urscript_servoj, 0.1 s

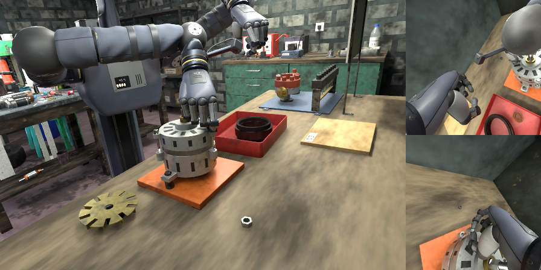R joints 100 11 -94 88 64 -100 107, 584 -20 141, 1 1 -100, 83 -56 0, 0, tips 15 36 106, 21 56 108, 7 45 62, -10 43 56, -22 42 51. L joints 136 51 -113 112 95 -66 46, 514 181 274, 1 0 -100, -97 26 -1, 6, tips 18 -32 106, 18 -62 108, 7 -44 74, -10 -40 66, -21 -39 60. Torso joints 607. Camera 1002 -343 345, -75 55 -37, 61 78 -9
servoj([1.7375, 0.1978, -1.6369, 1.5317, 1.1169, -1.7536, 1.8761]) # right
rq_move(255) # right
set_thumb([0.015, 0.036, 0.106]) # right
set_index([0.021, 0.056, 0.108]) # right
set_middle([0.007, 0.045, 0.062]) # right
set_ring([-0.010, 0.043, 0.056]) # right
set_little([-0.022, 0.042, 0.051]) # right
servoj([2.3705, 0.8931, -1.9698, 1.9593, 1.6495, -1.1470, 0.8055]) # left
rq_move(239) # left
set_thumb([0.018, -0.032, 0.106]) # left
set_index([0.018, -0.062, 0.108]) # left
set_middle([0.007, -0.044, 0.074]) # left
set_ring([-0.010, -0.040, 0.066]) # left
set_little([-0.021, -0.039, 0.060]) # left
set_torso([0.607])

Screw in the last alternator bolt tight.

servoj([1.7645, 0.1132, -1.6829, 1.4141, 1.2113, -1.8402, 2.0552]) # right
set_thumb([0.020, 0.053, 0.096]) # right
set_index([0.022, 0.040, 0.096]) # right
set_middle([0.007, 0.044, 0.063]) # right
servoj([2.3702, 0.8950, -1.9703, 1.9615, 1.6484, -1.1459, 0.8065]) # left
rq_move(240) # left
set_thumb([0.018, -0.032, 0.107]) # left
set_middle([0.007, -0.044, 0.073]) # left
